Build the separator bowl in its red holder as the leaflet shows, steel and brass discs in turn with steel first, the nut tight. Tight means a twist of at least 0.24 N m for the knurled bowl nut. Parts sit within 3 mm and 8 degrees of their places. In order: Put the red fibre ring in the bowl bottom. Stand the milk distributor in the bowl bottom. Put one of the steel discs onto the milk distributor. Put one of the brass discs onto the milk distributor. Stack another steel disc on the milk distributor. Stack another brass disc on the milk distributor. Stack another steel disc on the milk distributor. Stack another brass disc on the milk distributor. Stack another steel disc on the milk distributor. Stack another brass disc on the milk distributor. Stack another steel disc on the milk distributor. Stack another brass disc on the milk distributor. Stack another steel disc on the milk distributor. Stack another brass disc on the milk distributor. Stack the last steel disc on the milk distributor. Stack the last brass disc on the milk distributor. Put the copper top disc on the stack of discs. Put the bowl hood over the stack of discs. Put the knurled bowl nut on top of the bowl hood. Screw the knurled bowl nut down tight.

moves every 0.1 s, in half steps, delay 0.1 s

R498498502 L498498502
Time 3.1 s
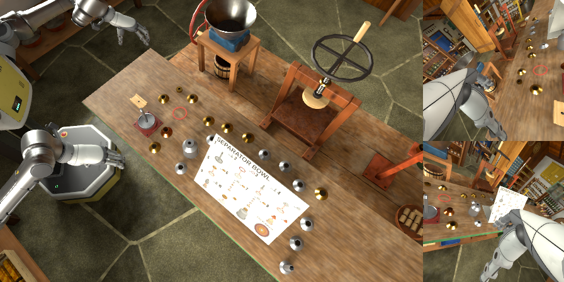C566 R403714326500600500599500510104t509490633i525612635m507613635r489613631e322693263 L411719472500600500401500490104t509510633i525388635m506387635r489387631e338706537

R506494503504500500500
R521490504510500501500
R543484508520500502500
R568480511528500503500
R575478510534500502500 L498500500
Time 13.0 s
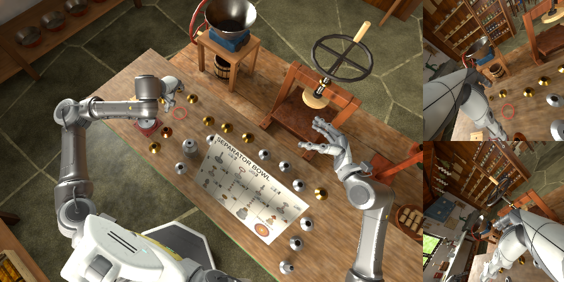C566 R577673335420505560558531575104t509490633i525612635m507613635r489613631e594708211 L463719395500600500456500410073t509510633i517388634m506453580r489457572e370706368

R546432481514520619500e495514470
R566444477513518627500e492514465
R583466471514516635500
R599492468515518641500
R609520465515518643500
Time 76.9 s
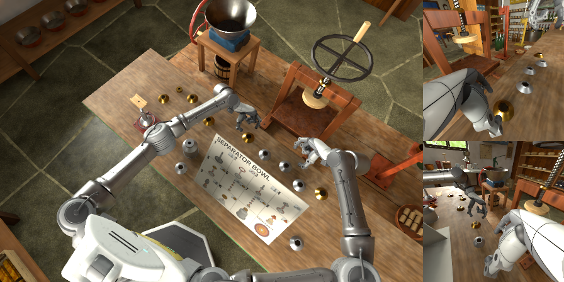C566 R588741338451587494494504600038t513513628i516588629m507547580r489543571e594694231 L545773387510587451403498477037t513486627i516412629m507453580r489457572e448724351

R559570452502498500500
R555574450502498500500
R546578455
R532578460500498500500
R513564472
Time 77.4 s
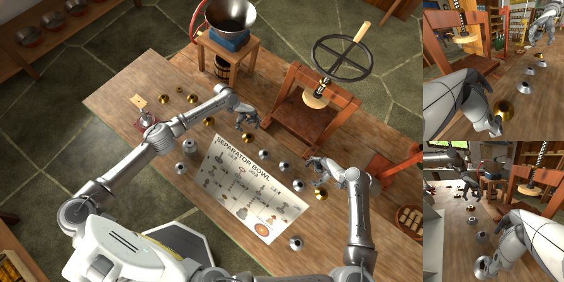C566 R605762326450587495492502600038t513513628i516588629m507547580r489543571e595702226 L545773387510586451403498477037t513486627i516412629m507453580r489457572e448724351

R498546484
R493522493
hold
R498496498
hold
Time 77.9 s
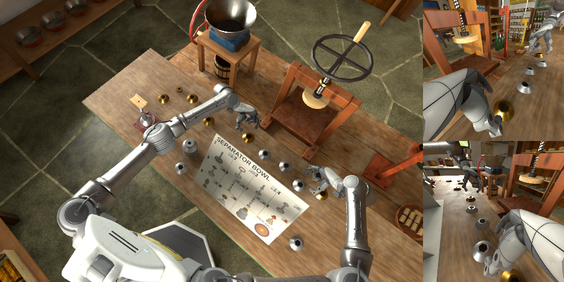C566 R606773322450587494492502600038t513513628i516588629m507547580r489543571e595708225 L545773387510586451403498477037t513486627i516412629m507453580r489457572e448724351

hold
hold
L493496495
L491494493
hold
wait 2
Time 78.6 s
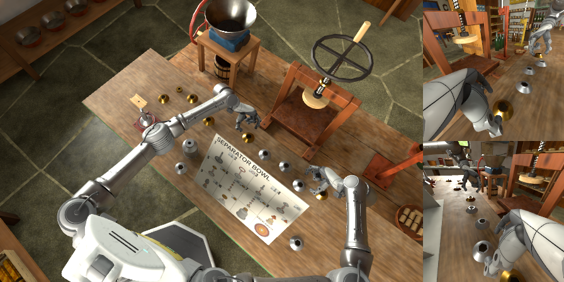C566 R606772322450587494492502600038t513513628i516588629m507547580r489543571e595707225 L544772387510587451403498477037t513486627i516412629m507453580r489457572e446725352

hold
L497512488
L498526480
L499538474500502500500
L501540472
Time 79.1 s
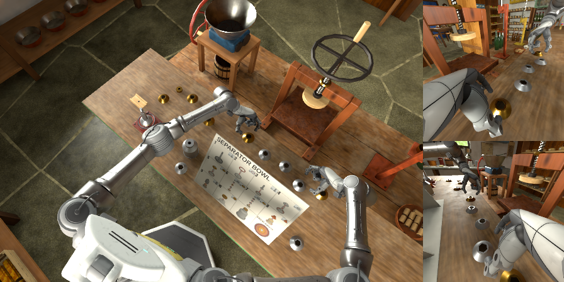C566 R606772322450587494492502600038t513513628i516588629m507547580r489543571e595707225 L545776385510586451403498477037t513486627i516412629m507453580r489457572e446728352

L501534474
L498524478t500498498i500502498
L497514486t501495495i500505495
Li500506496
Li501506497
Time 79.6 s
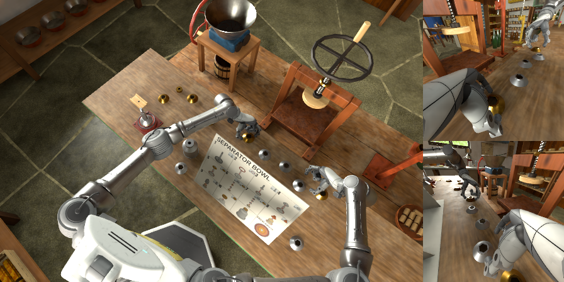C566 R606772322451587494492502600038t513513628i516588629m507547580r489543571e595707225 L545783380509587451402498478033t514483624i516415625m507453580r489457572e444734350

L496506496i500506499
L494504497t500499501i500502500
Lt500492503i501509498m500500498r500500498
Lt501482500i503519494m500500496r500500497
L494500497t501474497i504527490r500500497e504492500
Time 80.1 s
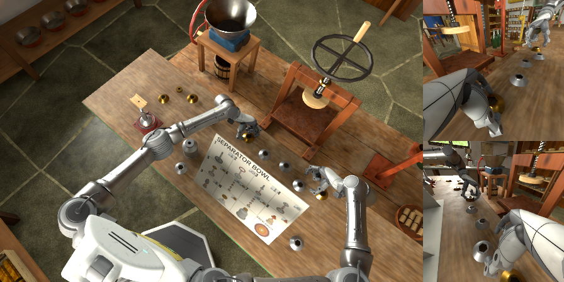C566 R606772322450587494492502600038t513513628i516588629m507547580r489543571e595708225 L546783380509587451402498478030t514481623i517417624m507453579r489457571e445734350

L488484497t501474495m500500497r500500497e487494509
L476460502t502474493m500500497r500500497
L449438511500502498500t502471491m500500497r500500497
L425428518500504498500t502471491m500500497r500500497
L410434523t502471491m500500497r500499497
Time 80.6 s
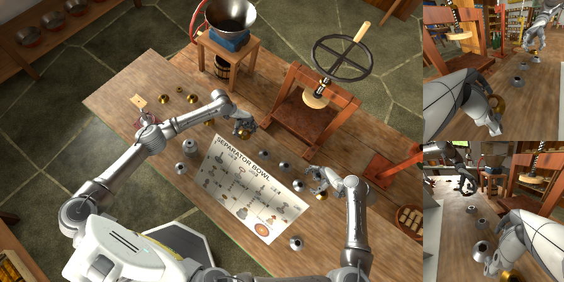C566 R606773322450587494491502600038t513513628i516588629m507547580r489543571e595707225 L538774382509587451402498479030t514483626i516419624m507453574r489457566e436734355

L402444526498504500500t502471491m500500497r500499497
L398450529498504500500t502471491m500500497r500499497
L396456529498504500500t502471491m500500497r500499498e424486526
L394458527498504500500t502471491m500499498r500499498
L394460529498504500500t502471491m500499498r500498499
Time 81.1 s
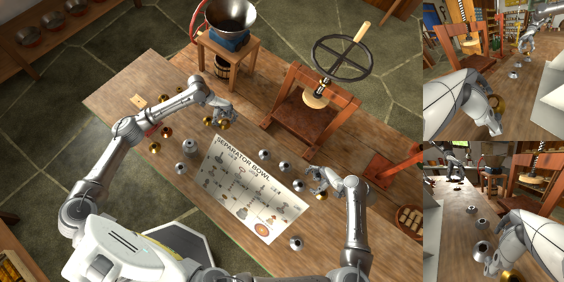C566 R606772322450587494492502600038t513513628i516588629m507547580r489543571e595707225 L513761389508587451402498481030t514483626i516419624m507453569r489455561e413733364

L394462529498504500500t502471491i504525491
L394466529498504500500t502471491
L392466529t502471491
L392468529500504500500t502471491
L390468529t502472491
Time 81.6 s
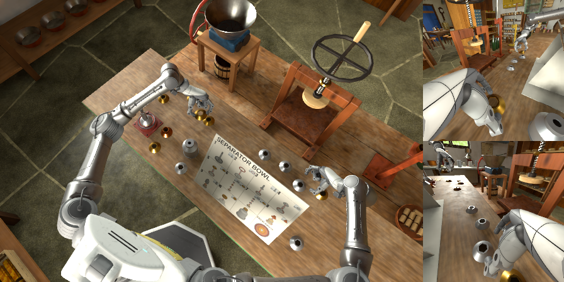C566 R606772322450587494492502600038t513513628i516588629m507547580r489543571e595707225 L485752397507587451401499484031t514482625i516419624m507452568r489453560e391731367

L390470529498504500500t502472491
L390470527498504502500t502472491e446474500
L392470527498504502500t502472491e447470497
L390472527498504500500t502472491e451472497
L390474527500504500500t502472491
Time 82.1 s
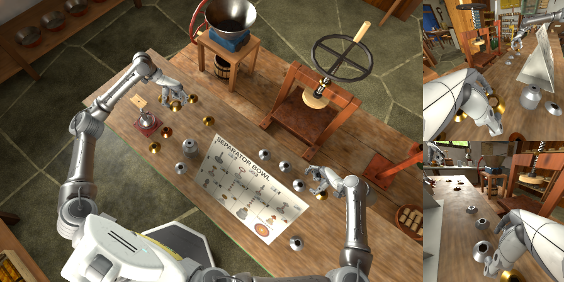C566 R606772322450587494492502600038t513513628i516588629m507547580r489543571e595708225 L456745404505587451401498486031t514482625i516418624m507452568r489453560e373726366

L390476525500504500500t502472491
L390474522500504500500t502472491
L391480515498504500500t502472491
L397486511498506500500t502472491
L419496498t502472491
